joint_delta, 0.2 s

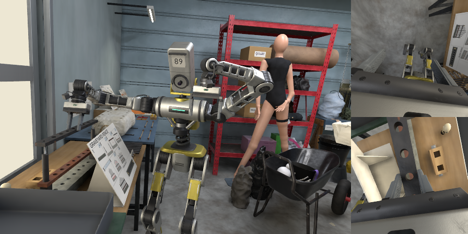R joints 101 79 -83 99 -87 87 7, 456 -411 277, 33 8 -94, 25 -97 0, 38. L joints 145 44 -113 105 131 -98 56, 357 188 398, 0 0 -100, 0 -100 0, 110. Torso joints 356. Base. Camera 1287 337 541, -94 -28 -17, -30 95 7

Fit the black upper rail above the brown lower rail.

R496501498506495494498462
